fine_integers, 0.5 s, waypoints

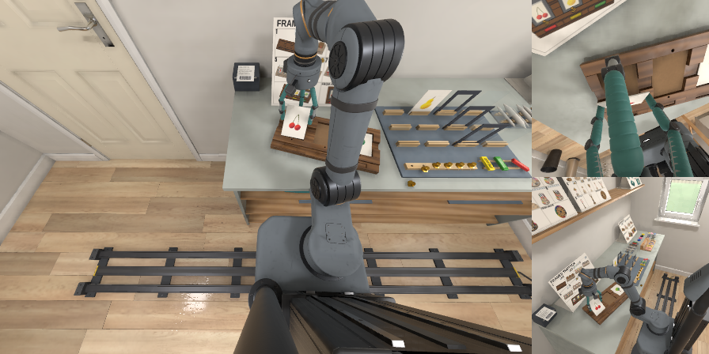R 543 62 68, -2 -6 -100, 25 -97 5, 105. Base. Camera 4 171 565, 47 1 -89, 3 -100 0
54347,6182,6786,30612,3852,-384,10483,0,0,0

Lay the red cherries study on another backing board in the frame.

55076,5829,4112,31115,3916,-39,10207,1,-21,1
